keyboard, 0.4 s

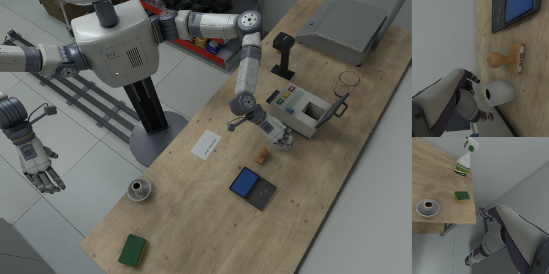R -525 764 333, 0 100 0, 40 0 -92, 96, tips 15 -12 123, 21 106 124, 4 106 125, -13 107 122, -28 104 102. L 228 930 525, 65 71 28, -39 -1 92, 55, tips 15 1 124, 15 -95 125, 6 -43 74, -10 -40 66, -21 -39 60. Base. Camera 1008, -7 87 49, 100 8 0

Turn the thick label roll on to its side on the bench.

L> d1 f24 s1 x4 thumb 0 1 0 index 0 -1 0 middle 0 0 1 little 1 0 0
